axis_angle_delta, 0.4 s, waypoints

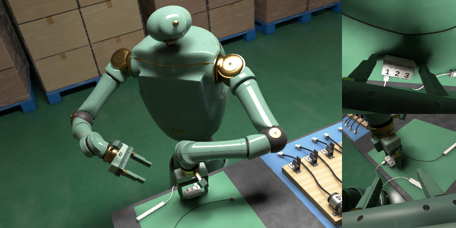R 490 20 141, -14 81 -57, 98 17 0, 70. L 434 173 20, -3 -3 -100, 61 -80 1, 85. Camera 1209 585 1011, -71 -41 -58, -40 91 -15

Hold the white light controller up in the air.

right position: 0.0 0.0 0.0
left position: 0.0 0.0 -0.4; rotation: -0.25 -0.92 0.31 0.1
